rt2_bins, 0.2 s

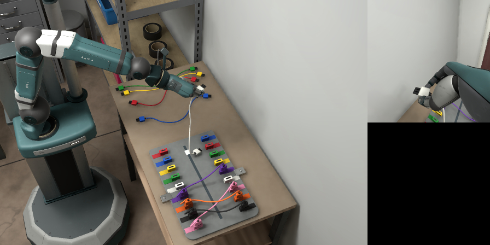R 312 573 366, -23 72 -65, 95 31 1, 12, tips 15 28 124, 15 63 126, 7 46 62. Base. Camera 1272 121 1434, -60 25 -76, 38 92 0

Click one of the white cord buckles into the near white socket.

0 134 94 120 123 127 121 255 128 131 127 128 126 127 128 127 129 128 128 128
